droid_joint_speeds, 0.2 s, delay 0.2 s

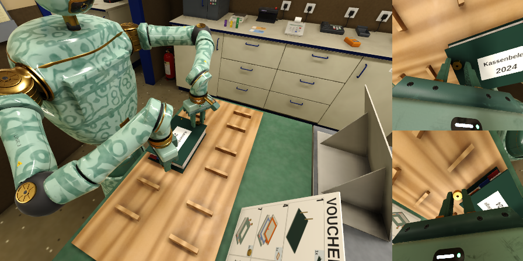R joints 77 33 -63 105 130 -140 -120, 475 -150 109, 0 0 -100, -87 50 0, 21. L joints 102 30 -100 103 120 -97 70, 472 109 79, 1 0 -100, -53 -85 0, 33. Torso joints 301. Base. Camera 702 -407 609, -29 63 -72, 90 43 2

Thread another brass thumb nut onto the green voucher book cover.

[0.02, 0.00, -0.01, 0.01, 0.02, 0.00, 0.02, 0.87, 0.23, 0.00, -0.27, 0.08, -0.01, 0.32, 2.00, 0.70, -0.004, 0.000, 0.000, 0.00]
